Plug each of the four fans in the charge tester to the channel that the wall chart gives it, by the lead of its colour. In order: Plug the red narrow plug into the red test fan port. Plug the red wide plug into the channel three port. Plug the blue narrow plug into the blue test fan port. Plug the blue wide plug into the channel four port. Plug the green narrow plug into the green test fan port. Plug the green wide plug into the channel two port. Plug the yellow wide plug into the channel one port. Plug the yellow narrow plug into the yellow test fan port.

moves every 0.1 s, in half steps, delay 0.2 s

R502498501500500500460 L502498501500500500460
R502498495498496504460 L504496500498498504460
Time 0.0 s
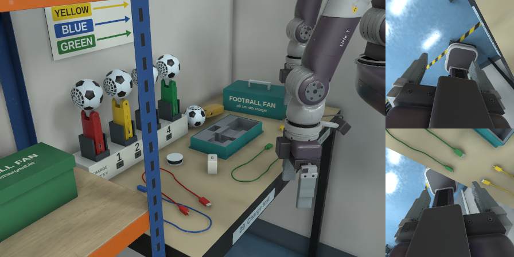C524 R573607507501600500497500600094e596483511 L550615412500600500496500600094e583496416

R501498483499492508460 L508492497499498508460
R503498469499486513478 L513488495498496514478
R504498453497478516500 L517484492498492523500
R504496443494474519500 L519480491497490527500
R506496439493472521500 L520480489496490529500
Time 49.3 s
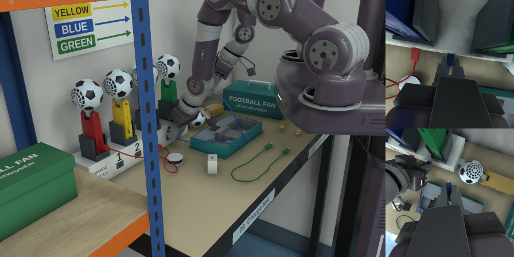C524 R510604542450587505510500599011e552486537 L480634524461588528559500580015e520519491

L498496499503500503500
hold
hold
hold
hold
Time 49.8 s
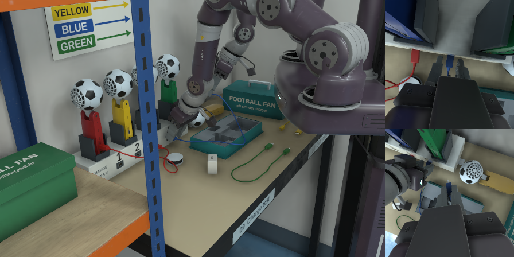C524 R510605542450587505510501599011e552486537 L479634525460587530559500581032e520519490

hold
L507486494
L516470490500502500500
L528450482500512500500
L541434472500524500500
L551422466502534501500
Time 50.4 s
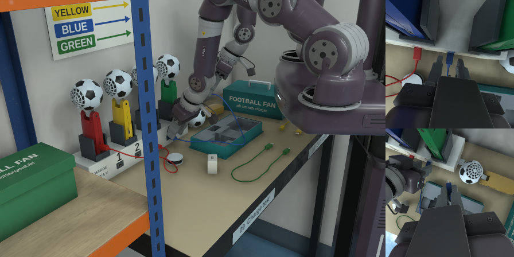C524 R510605542450587505510501599011e552486537 L482629523461587531562500578032e522513489

L555418461502544501500
R495498487500504500500 L555424450500550500500
R485500471500508500500 L551436435500554500500
R469502448500514500500 L543452419501556498500
R455504429500522500500 L536468406501556498500
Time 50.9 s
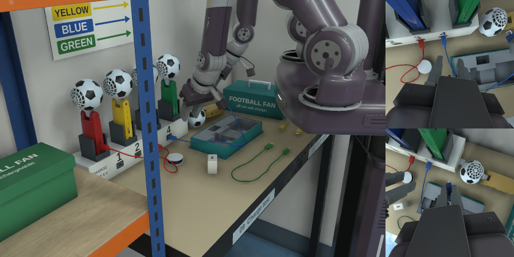C524 R509605541451587506512501599011e552486537 L495611513473586543585501553032e526497477

R448506417497526501500e445508427 L528484399501554498500e486486450
R446506412497528501500 L523492396503552499500
R443506413497528501500 L520496397503550497500
R440510414497528501500 L520496403501546498500
R439518426497530501500 L515498423498536499500
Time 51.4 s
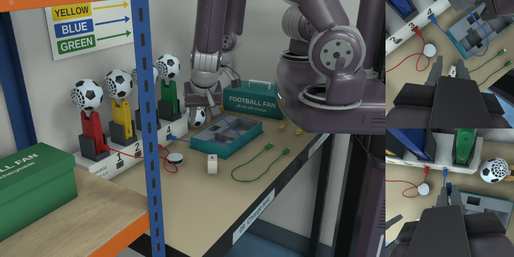C524 R496607523453587517534499594011e541488520 L502604488496585552600501507032e522488456

R438526443497532501500 L511498446498524499500
R445532477499526502500 L507500470498514499500
R456530511499518502500
R467522525
R476510524499504502500
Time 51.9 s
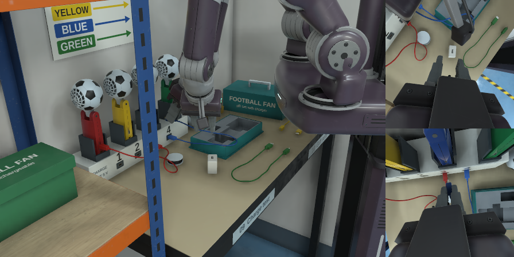C524 R481614509459587529556499583011e529497504 L505604473509585551599500483032e518488442

R486502516
hold
R501498503
hold
hold
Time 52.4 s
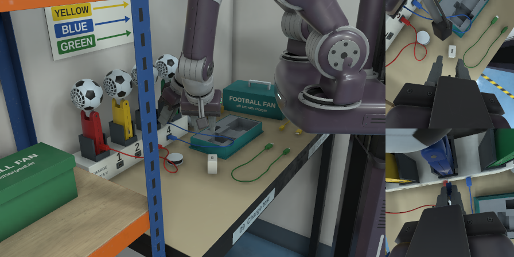C524 R476616512460587529559500581011e524501506 L505604473509586551598500483032e518488442

hold
R503500503
L503498503
hold
R501498503
L502500501
hold
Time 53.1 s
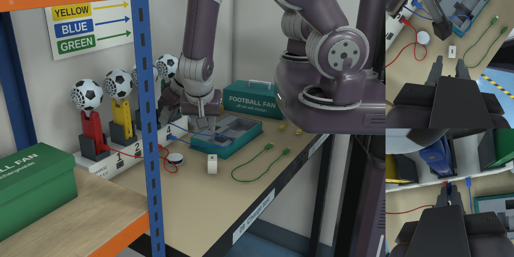C524 R476616513460587529559500581011e524501506 L505604473509586551598500483032e518488442

hold
R498498504 L502498501
R494500504
R491500505
R493498506
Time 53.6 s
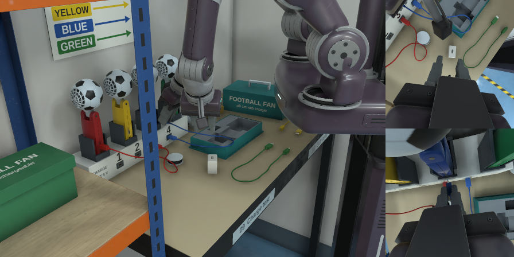C524 R475616513460587529559500581011e524502507 L505604473509586551598500483032e518488442

R493498506
R493498506
R492498507
R492496507
R492496507
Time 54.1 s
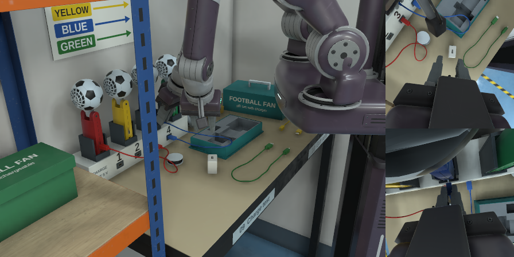C524 R473617514460587529559500581011e523502508 L505604473509586551598500483032e518488442

R490496508
R486496511
R483496514
R482496516
R483496514
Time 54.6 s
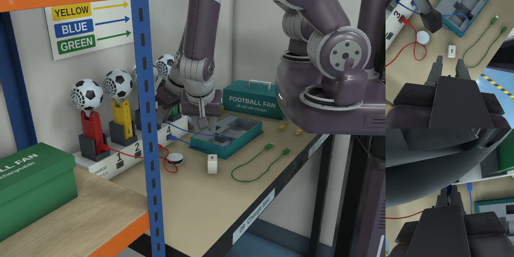C524 R472617515461588529559500581011e521502509 L505604473509585551598500483032e518488442

R483496514
R479496517
R498498504501500503500
hold
hold
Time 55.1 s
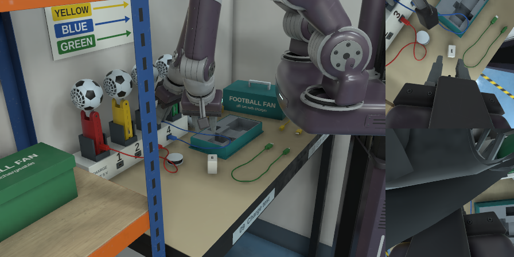C524 R471617516462588528558500581011e521502510 L506604473509585551598500483032e518488442

hold
hold
hold
R502498501500500500500
hold
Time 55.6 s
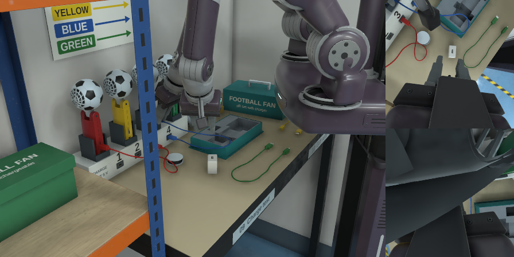C524 R471617516461588528559500581011e521502510 L505604473509585551598500483032e518488442

hold
hold
hold
hold
hold
hold
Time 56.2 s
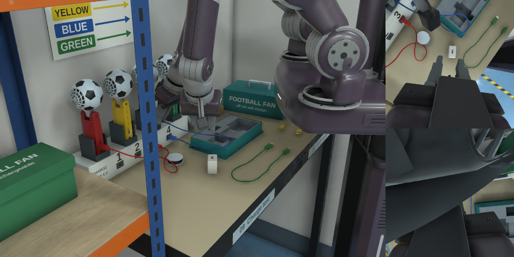C524 R471617516461588528559500581011e521502509 L505604473509586551598500483032e518488442

R499498502501500503521 L486496507
R499496502503500503500 L468494516
R499496502 L449492525497500501500
L438490529
L447490524
R504498502 L463492518
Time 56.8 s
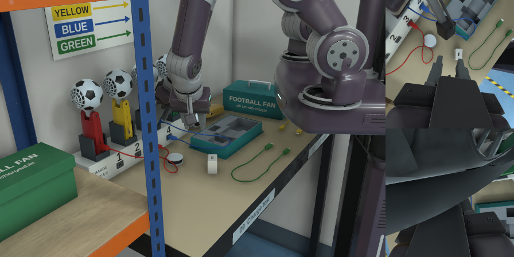C524 R471616516460587529558500581032e522502509 L497603477509586550598500483032e517489444

R511486496 L482496510
R518472490 L495496502
R529456480501500503500
R541448472
R553450471501502503500
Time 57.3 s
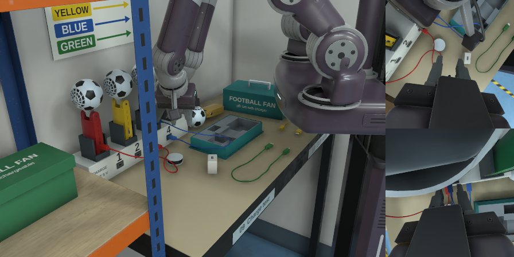C524 R474611514459586529558500581032e525498508 L489602480509586550598500483032e516490446

R555460476
R547474488502500501500
R533486500
R518496504
hold
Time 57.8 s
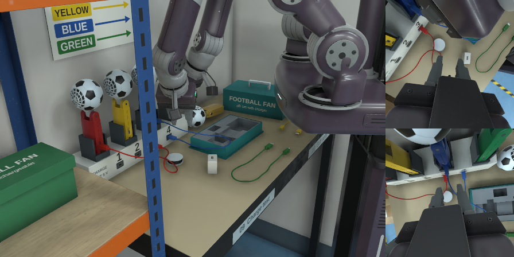C524 R485602509457585530558500581032e535490506 L490602480509586550598500483032e516491446

R504500502
hold
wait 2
B499501497
B496503487
B491507472
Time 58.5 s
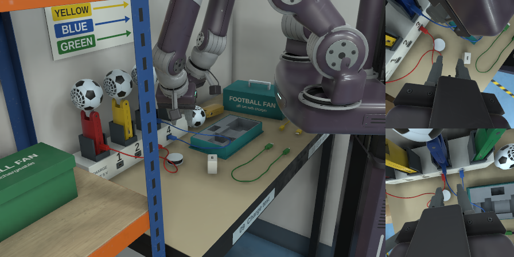C524 R486602509458585531559500581032e536489506 L490602480509586550598500482032e516491447

B486511458
B482514446
B480517436
B478519429
B477520425
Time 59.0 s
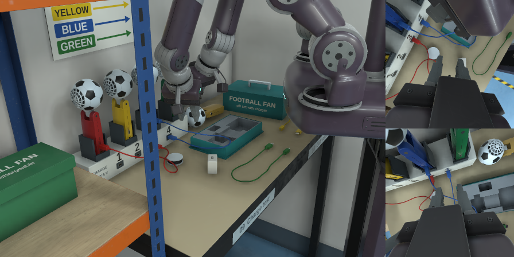C524 R496602518462585536569500572032e544489507 L496602489516586548595500469032e517490451

L500500500 B476520425
B477519428
B479517434
B482515442
B485512453
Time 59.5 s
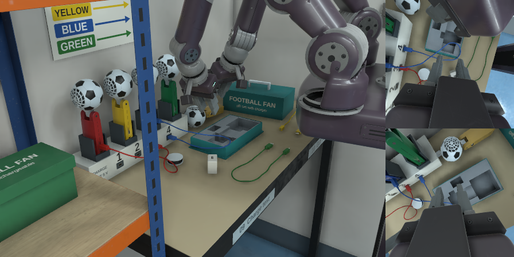C524 R519602530473585545586500551032e562489507 L511602502528586542584500445032e521491460

B489509467
B494505482
hold
hold
hold
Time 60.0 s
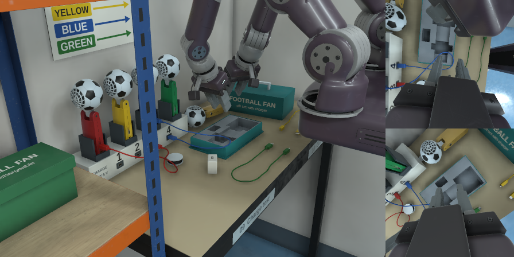C524 R530602533479585548592500540032e572489505 L519602506533586539576500435032e524491465

hold
hold
R517500486500508500500
R530504472500520500500
R548506456498532499500
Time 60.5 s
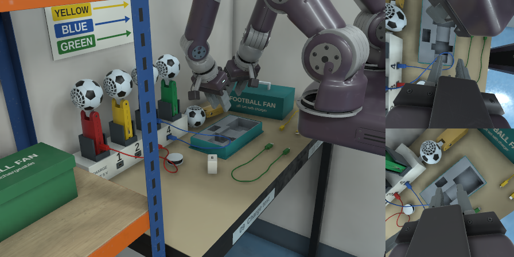C524 R531602533479585548592500539032e572489505 L519602507533586539576500435032e524491465

R564508441498542499500
R575510431497548501500
R580514426496552500500
R580524426496556498500
R576538429496558498500
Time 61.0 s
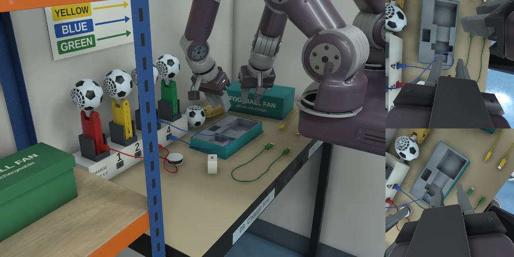C524 R545604519496585552600501506032e572489495 L519602507533586538576500435032e524491465

R565558439496560498500
R555574450495560498500
R542582462494554499500
R530580472496546500500
R521562483497534501500
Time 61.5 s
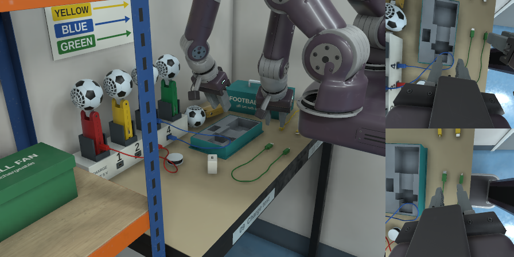C524 R563619503524586545587500451032e565502482 L519602507533586539576500435032e524491465

R513542491497524501500
R507520494
R503506497
R503500499
hold
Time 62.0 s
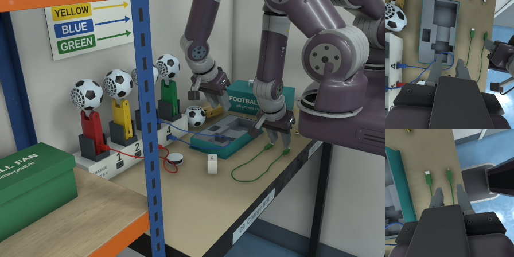C524 R566629500532586539577500436032e560511481 L519602507533586539576500435032e524491465

R503500503
R514504513
R524512524500502500500
R530528531
R532542532
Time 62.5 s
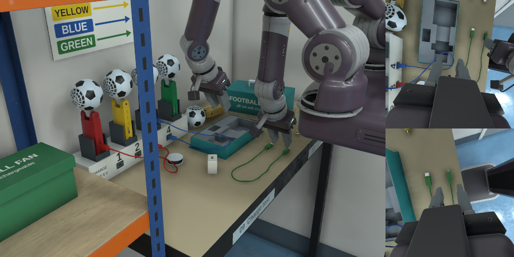C524 R568631502532586539577500436032e559512483 L519602507533586539576500435032e524491465

R521542521
R509534509
R504520502
R503512499
R503506499
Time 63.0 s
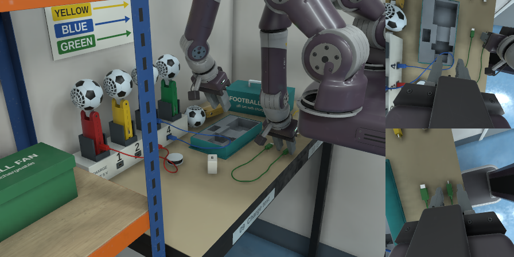C524 R572640507532586539577500436032e556520485 L519602507533586539576500435032e524491465

R502504501
R502504501
hold
hold
R502500501499500502468
R502498501
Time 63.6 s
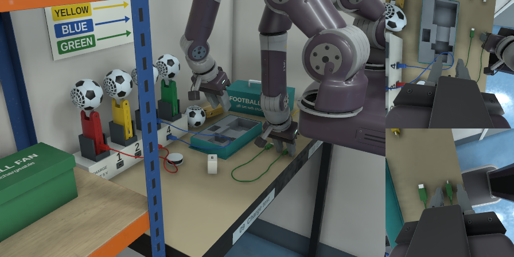C524 R572641507532586539577500436032e556521485 L519602507533586539576500435032e524491465

R502496501
hold
hold
hold
hold
